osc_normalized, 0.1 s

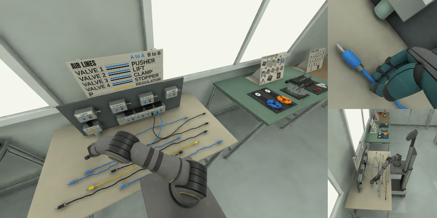R 477 348 12, -3 -6 -100, 100 -9 -3, 3, tips 13 31 103, 20 47 105, 6 46 105. Base. Camera 13 128 759, 64 -28 -72, -40 -92 0

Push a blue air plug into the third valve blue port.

[-0.094, 0.002, -0.006, 0.000, 0.000, 0.000, 0.92, 0.000, -0.007, 0.000, -0.005, 0.006, 0.001, 0.000, 0.000, 0.000, 0.000, 0.000, 0.000]
